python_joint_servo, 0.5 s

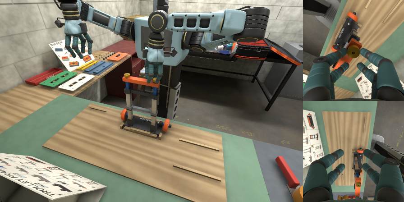R joints 119 43 -96 94 113 -103 -141, 463 -188 440, -2 0 -100, -97 -22 1, 40, tips 18 -28 131, 19 28 131, -19 28 131, -19 -28 131. L joints 123 49 -103 124 -68 84 115, 377 130 364, 5 -6 -100, 73 68 0, 25, tips 19 20 131, 19 -21 132, -19 -18 131, -19 16 131. Torso joints 810. Base. Camera 876 408 652, -71 -39 -58, -50 87 3
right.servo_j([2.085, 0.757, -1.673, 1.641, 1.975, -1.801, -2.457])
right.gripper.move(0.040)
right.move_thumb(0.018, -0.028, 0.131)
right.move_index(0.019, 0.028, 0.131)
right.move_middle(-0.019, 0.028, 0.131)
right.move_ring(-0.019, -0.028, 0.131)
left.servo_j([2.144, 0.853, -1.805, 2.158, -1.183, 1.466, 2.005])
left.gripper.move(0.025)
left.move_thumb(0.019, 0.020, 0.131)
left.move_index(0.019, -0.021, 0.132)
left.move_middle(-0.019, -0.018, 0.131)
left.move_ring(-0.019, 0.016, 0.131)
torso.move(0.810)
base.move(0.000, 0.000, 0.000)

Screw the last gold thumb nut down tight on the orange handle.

right.servo_j([2.086, 0.757, -1.672, 1.640, 1.976, -1.803, -2.457])
right.move_thumb(0.018, -0.028, 0.132)
right.move_middle(-0.019, 0.029, 0.131)
left.servo_j([2.024, 0.864, -1.679, 2.154, -1.134, 1.552, 0.773])
left.gripper.move(0.006)
left.move_thumb(0.019, 0.008, 0.127)
left.move_index(0.019, -0.002, 0.126)
left.move_middle(-0.019, -0.005, 0.125)
left.move_ring(-0.019, 0.002, 0.126)
